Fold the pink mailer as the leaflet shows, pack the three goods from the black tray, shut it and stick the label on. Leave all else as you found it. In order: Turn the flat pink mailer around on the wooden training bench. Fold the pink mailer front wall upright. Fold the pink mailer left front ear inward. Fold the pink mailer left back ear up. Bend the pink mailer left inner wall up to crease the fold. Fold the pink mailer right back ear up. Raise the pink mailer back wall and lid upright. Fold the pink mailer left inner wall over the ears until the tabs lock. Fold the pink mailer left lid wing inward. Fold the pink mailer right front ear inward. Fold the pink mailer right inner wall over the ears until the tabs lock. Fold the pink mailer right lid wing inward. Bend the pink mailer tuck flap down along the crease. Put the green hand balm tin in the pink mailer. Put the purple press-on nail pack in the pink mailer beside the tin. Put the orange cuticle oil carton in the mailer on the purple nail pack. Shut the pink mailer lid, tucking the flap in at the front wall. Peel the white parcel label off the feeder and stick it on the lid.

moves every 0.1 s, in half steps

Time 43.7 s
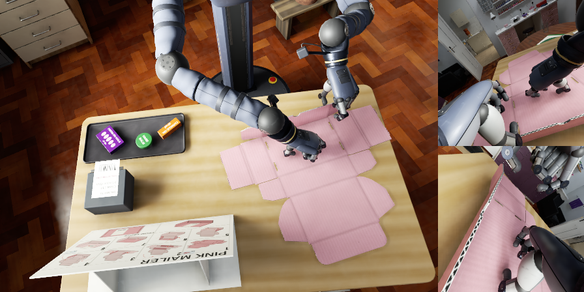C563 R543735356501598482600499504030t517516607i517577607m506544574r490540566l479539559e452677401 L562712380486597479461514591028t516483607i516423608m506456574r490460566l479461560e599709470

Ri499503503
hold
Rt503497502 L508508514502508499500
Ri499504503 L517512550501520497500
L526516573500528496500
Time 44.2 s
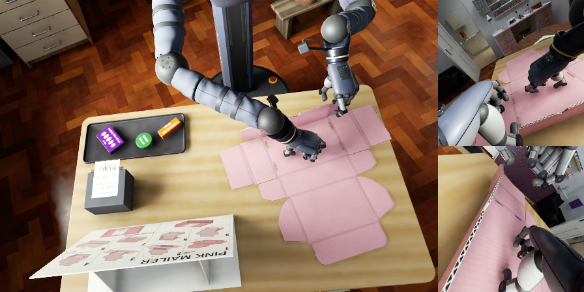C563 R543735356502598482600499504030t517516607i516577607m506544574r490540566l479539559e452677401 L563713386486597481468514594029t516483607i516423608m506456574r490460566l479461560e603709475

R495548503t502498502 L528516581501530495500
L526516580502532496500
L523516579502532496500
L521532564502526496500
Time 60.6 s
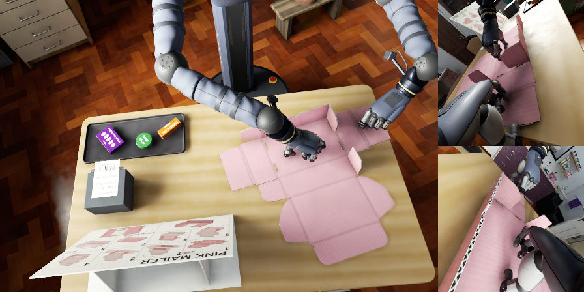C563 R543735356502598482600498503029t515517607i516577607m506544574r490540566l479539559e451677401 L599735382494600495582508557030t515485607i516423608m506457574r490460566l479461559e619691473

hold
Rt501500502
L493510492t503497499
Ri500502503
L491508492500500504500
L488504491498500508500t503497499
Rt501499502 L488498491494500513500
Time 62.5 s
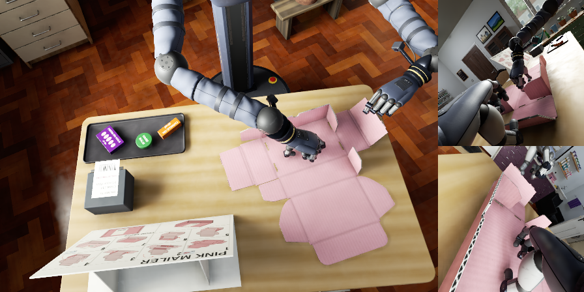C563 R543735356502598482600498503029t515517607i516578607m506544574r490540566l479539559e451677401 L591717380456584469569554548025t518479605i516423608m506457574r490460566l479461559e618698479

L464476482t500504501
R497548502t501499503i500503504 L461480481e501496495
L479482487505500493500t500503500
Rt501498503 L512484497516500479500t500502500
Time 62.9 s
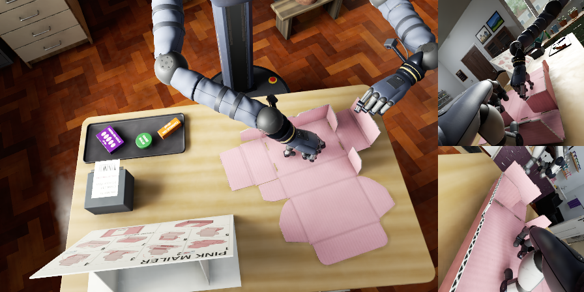C563 R543735356503598482600498503029t514517607i516577607m506544574r490540566l479539559e451678401 L584712378458586471571552548028t517483606i516423608m506457574r490460566l479461559e619696478

L529484502521498469500t500502500
L530484499521496465500t499501500
L516486495520496463500t499500500
L501486490517492462500
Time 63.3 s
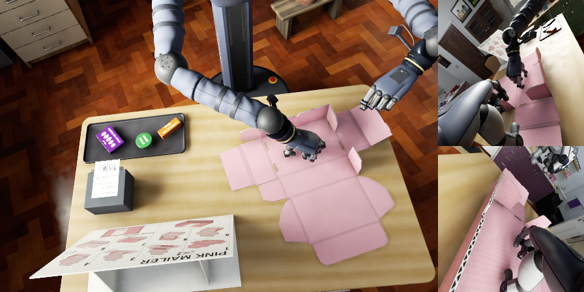C563 R543735357502598482600498503029t515517607i516577608m506544574r490540566l479539559e451678401 L590708380482597484579524556029t516484607i516423608m506457574r490460566l479461559e623686474

L497490488511492471500
Ri500504503 L501498490505496485500
hold
hold
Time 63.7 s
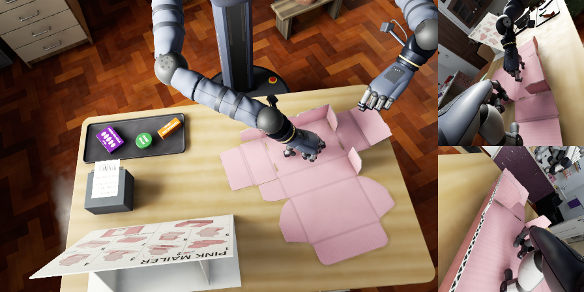C563 R543735357502598482600498503029t515517607i516577608m506544574r490540566l479539559e451678401 L590706380496599488580510560029t516484607i516423608m506457574r490460566l479461559e624682471

hold
Ri500505503 L502506492
hold
R497548502 L500506493
hold
L502506492
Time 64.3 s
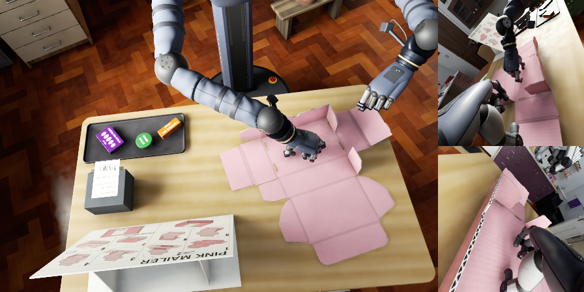C563 R543735356502598482600498503029t515517607i516577607m506544574r490540566l479539559e451678401 L589706380496599488580510560029t516484607i516423608m506457574r490460566l479461559e624682471

hold
hold
R498506492502494503500 L462508474497494490500
R498462485502490503500e504474491 L419508457493488481500
R496422489t500498501e492458486 L399506454491484477500
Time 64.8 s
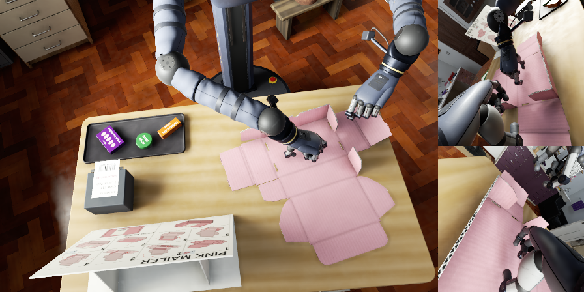C563 R543730354501599483600500508032t515515609i516582610m506544574r490540566l479539559e451676400 L579707373506599486576505564029t516484607i516423608m506457574r490460566l479461559e621682467

R485400502t500501498i500498498e474452487 L397504463491484477500
R471416503495502499500i500496497e462458490 L403520473493488483500
R462442483491504496500t501501498 L415542478494494490500
R449480456484508493500i500498499 L425564479
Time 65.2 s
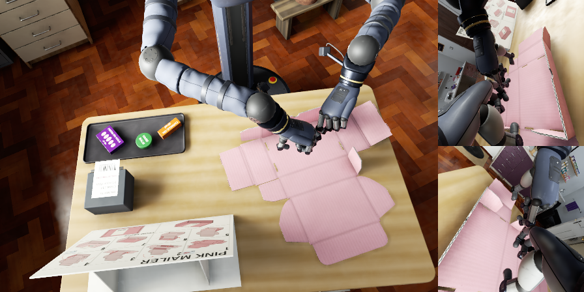C563 R535715351503597477600498505028t516516607i516576608m506544574r490540566l479539559e443667398 L560712367518597481571501570028t516484607i516424608m506457574r490460566l479461559e611684457

R446498439480510489500 L430582483
R432514431478512490500 L455590487
R428514428477512488500 L482592492
R429516430475512489500 L496572498
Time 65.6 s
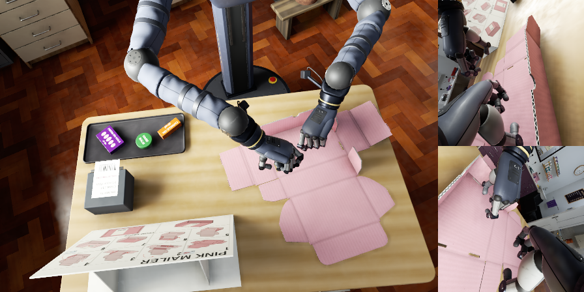C563 R521716336509592461599490497029t516516607i516577608m506544574r490540566l479539559e432670401 L551732364518597482572499570029t516484607i516423608m506457574r490460566l479461559e603692455

R437516435476512491500e461516516 L502544499
R460510459485508495500e477506509 L502532499
L501530502
L500538504
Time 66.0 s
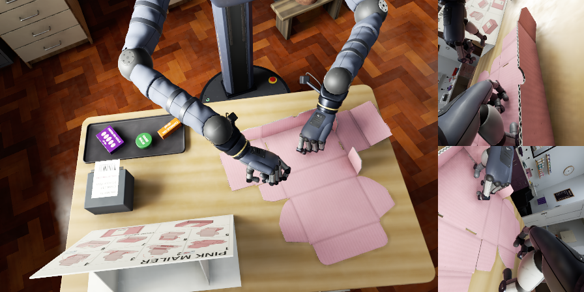C563 R514717329510587452599486494029t516516607i516577608m506544574r490540566l479539559e427672403 L551735364518596480572501570028t515483606i516423607m506457574r490460566l479461559e602695456

L502548503
L501550502
hold
hold
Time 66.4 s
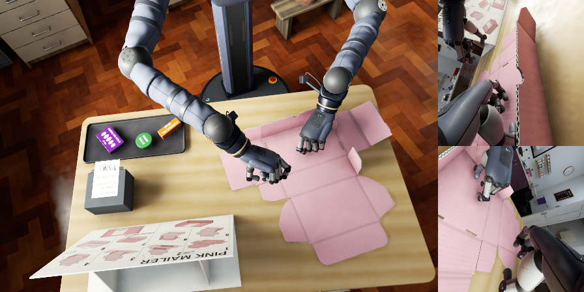C563 R514717330509587452599486494029t516516607i516577608m506544574r490540566l479539559e427672403 L551735364518596480571501570028t515482606i516423606m506457574r490460566l479461559e601695456

Lt503502501i500500502
hold
R502508487 L501550502
R503512485
R501512486 Li500500503
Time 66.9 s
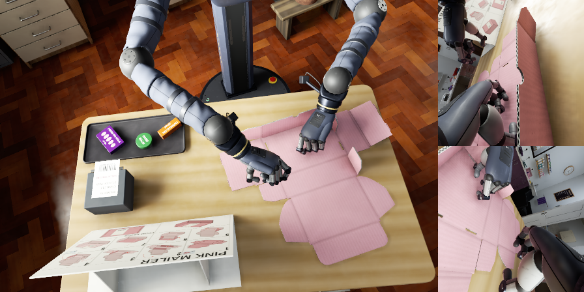C563 R514718329509587452599486494029t516516607i516577608m506544574r490540566l479539559e427673403 L551735364518596480572501570028t515483606i516423606m506457574r490460566l479461559e601695456

Lt504502501
R502508492
R502508492 Lt504502501
Li499499503
R502516487 Lt505502501
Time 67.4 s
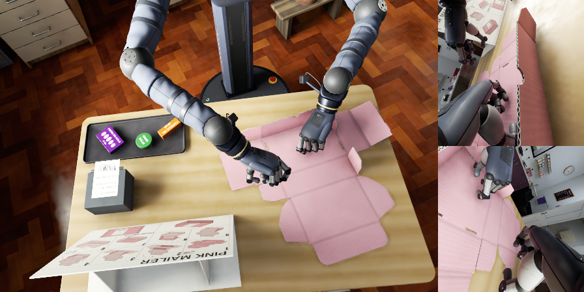C563 R514718328509587452599486494029t516516607i516577608m506544574r490540566l479539559e428673403 L551735364518596480572501570028t515483607i516424607m506457574r490460566l479461559e601695456

R501538478502498503500 Li500498503
R500558472501498506500
R501566469502500508500
R503562473501500506500 Li499497503
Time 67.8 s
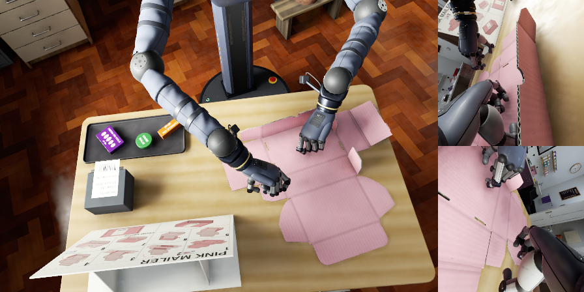C563 R514729324506588453599490494029t516516607i516577608m506544574r490540566l479539559e434677402 L551735364518596480572501570028t515483607i516424607m506457574r490460566l479461559e601695456

R503558482 Lt505502501
R504548491 Lt506502501
R501530495
R503516494
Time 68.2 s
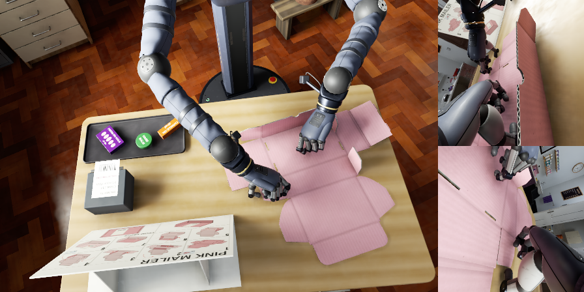C563 R514735323506588452599491495029t515517607i516577608m506544574r490540566l479539559e438680403 L551735364518596480572502569028t515483607i516423607m506457574r490460566l479461559e601695456

R509516495 Li499496503
R517516497
R521516500 Lt507502501
R518514499t503499500
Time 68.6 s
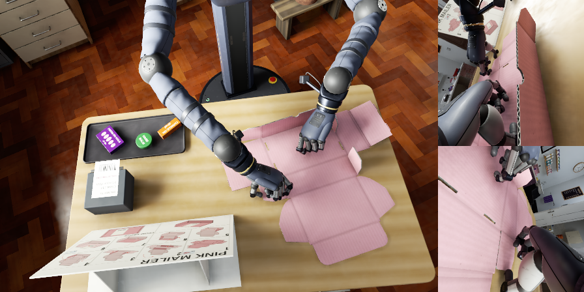C563 R516735324505588452599492494030t513516607i516577608m506544574r490540566l479539559e439680403 L551735364518596480572501569028t515483607i516424607m506457574r490460566l479461559e601695456

Rt504500500
L501552502i499495503
Rt505502499
Rt506502499 Lt507502501
Rt506503499 Lt508502501
R512514497t507503499
R515512498 Li499494503
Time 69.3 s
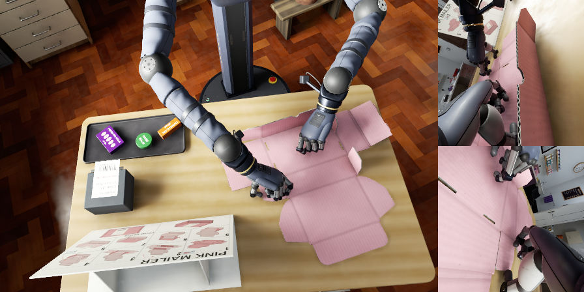C563 R516735324505588452600492495031t514515607i516577608m506544574r490540566l479539559e439680403 L551735364518596480572501569028t515483607i516423607m506457574r490460566l479461559e601695456

R515506498503500494500t507503498
R516500500502500487500t506504498e490504503
R517492502501500481500e482506506 Lt508503501
R517486502500500477500t505505497
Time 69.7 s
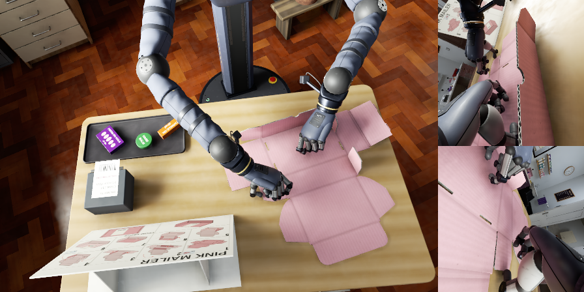C563 R516733323513587452598482495031t516515608i516577608m506544574r490540566l479539559e437681403 L551735364518596480572501569028t515484607i516424607m506457574r490460566l479461559e602695456

R518480503500500472500 Lt509503501i499493503
R521480504501500469500t505505496
R523482503501500467500t505505496
R524484505501500467500t505505496 Lt509502500
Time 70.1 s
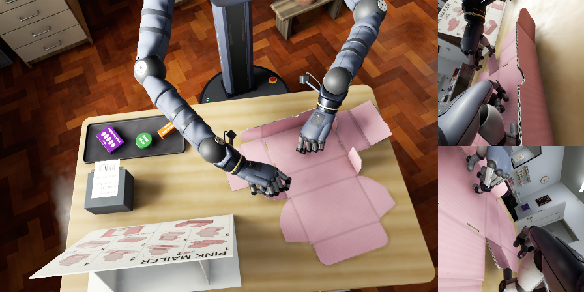C563 R517726324531581451592461495028t517518606i516577608m506544574r490540566l479539559e433686407 L551735364518596480572501569028t516484607i516424607m506457574r490460566l479461559e602695456

R520488502500500468500 Li499492503
R527494503501500474500
R541496506501500495500
R556496509504498514500t504498499
